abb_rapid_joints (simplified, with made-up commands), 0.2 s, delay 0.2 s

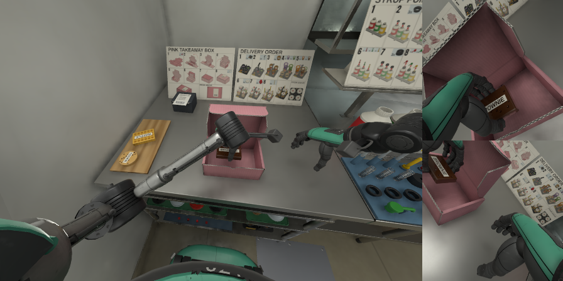R joints 13 79 -13 128 69 -57 16, 433 -260 131, 0 0 -100, 90 44 0, 79, tips 15 0 125, 21 94 126, 4 94 125, -13 95 121, -28 95 107. L joints 40 11 -51 114 4 -105 53, 450 -17 105, 0 1 -100, -100 -2 0, 53, tips 15 -10 124, 21 -78 125, 4 -79 125, -13 -79 122, -28 -76 109. Torso joints 273. Base. Head 7 42. Camera 124 10 507, 67 9 -74, 12 -99 -1
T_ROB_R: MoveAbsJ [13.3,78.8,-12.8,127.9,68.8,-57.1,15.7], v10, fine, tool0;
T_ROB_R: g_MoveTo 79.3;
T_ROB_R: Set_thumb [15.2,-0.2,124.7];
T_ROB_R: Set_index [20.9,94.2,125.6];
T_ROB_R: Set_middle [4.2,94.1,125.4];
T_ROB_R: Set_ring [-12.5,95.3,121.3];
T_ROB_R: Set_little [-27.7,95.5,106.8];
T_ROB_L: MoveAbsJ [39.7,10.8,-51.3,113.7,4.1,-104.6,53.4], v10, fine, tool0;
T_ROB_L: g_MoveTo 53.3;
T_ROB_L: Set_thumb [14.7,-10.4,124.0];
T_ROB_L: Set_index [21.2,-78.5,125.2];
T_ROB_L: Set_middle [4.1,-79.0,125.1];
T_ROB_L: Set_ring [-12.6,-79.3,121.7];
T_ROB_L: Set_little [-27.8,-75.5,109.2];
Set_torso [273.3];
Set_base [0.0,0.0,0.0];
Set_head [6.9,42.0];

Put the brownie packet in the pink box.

T_ROB_R: MoveAbsJ [13.2,78.9,-12.8,127.9,68.9,-57.1,15.7], v10, fine, tool0;
T_ROB_R: g_MoveTo 79.7;
T_ROB_R: Set_thumb [15.3,-0.5,124.7];
T_ROB_R: Set_index [20.9,94.4,125.6];
T_ROB_R: Set_middle [4.1,93.8,125.4];
T_ROB_R: Set_ring [-12.6,95.1,121.4];
T_ROB_R: Set_little [-27.7,95.4,107.0];
T_ROB_L: MoveAbsJ [42.1,12.6,-56.8,104.2,6.3,-94.0,58.6], v200, fine, tool0;
T_ROB_L: g_MoveTo 38.7;
T_ROB_L: Set_thumb [14.5,-25.5,122.2];
T_ROB_L: Set_index [20.9,-70.6,124.4];
T_ROB_L: Set_middle [4.1,-74.3,124.3];
T_ROB_L: Set_ring [-12.4,-77.2,121.5];
T_ROB_L: Set_little [-27.8,-75.4,109.2];
